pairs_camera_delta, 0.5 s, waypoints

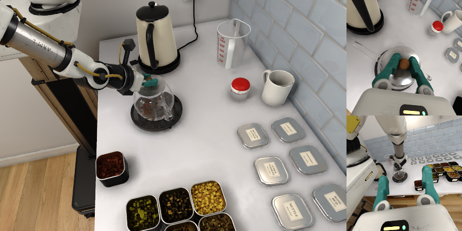R -443 -55 358, 96 -21 18, 28 68 -67, 72. L -70 -105 652, 60 -7 80, 71 51 -48, 16. Camera 587, -7 -63 -78

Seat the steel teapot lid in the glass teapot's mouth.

R: position x=+0 y=+0 z=+0 rotation rx=-0.1 ry=+0.0 rz=+0.0 | L: position x=+3 y=+1 z=+5 rotation rx=-3.2 ry=-2.4 rz=+2.2 grip=-4
